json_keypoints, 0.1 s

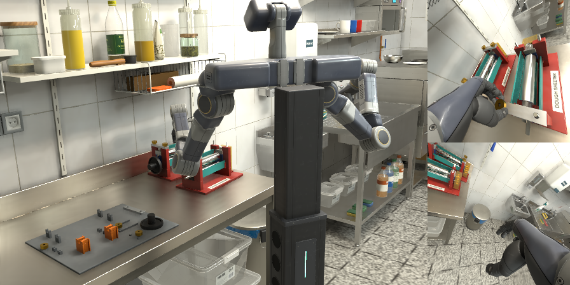R 282 -462 361, 0 0 -100, 100 1 0, 70, tips 15 4 124, 24 89 126, 6 89 125, -10 41 65, -22 39 59. L 587 184 190, -1 0 -100, -96 28 0, 16, tips 19 -31 124, 23 -62 126, 3 -61 125, -10 -43 56, -22 -42 51. Base. Camera -1357 740 768, 91 -33 -26, -35 -94 -3
{"right": {"points": [282.0, -462.5, 481.4, 237.0, -462.4, 361.4, 327.1, -461.9, 361.4], "thumb": [14.8, 4.0, 124.5], "index": [23.8, 88.9, 125.6], "middle": [6.4, 89.4, 125.3], "ring": [-9.9, 40.6, 65.5], "little": [-21.7, 39.2, 59.1]}, "left": {"points": [587.6, 184.4, 310.3, 569.8, 189.2, 190.4, 604.0, 179.1, 190.3], "thumb": [19.4, -30.8, 123.9], "index": [23.0, -62.0, 125.9], "middle": [3.0, -60.7, 124.7], "ring": [-9.9, -42.8, 55.5], "little": [-21.9, -42.0, 50.8]}, "base": [0.0, 0.0, 0.000]}

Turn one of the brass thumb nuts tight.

{"right": {"points": [281.8, -462.7, 481.3, 236.7, -462.7, 361.3, 327.0, -462.2, 361.3], "thumb": [14.7, 4.1, 124.5], "ring": [-9.9, 40.5, 64.8], "little": [-21.4, 39.2, 58.7]}, "left": {"points": [588.6, 184.2, 310.9, 578.3, 187.4, 190.9, 597.3, 180.9, 190.8], "thumb": [13.2, -65.8, 106.9], "index": [20.0, -39.2, 116.8], "middle": [4.9, -44.2, 116.0], "ring": [-9.9, -43.0, 55.2], "little": [-21.6, -42.0, 50.8]}, "base": [0.0, -0.1, 0.000]}
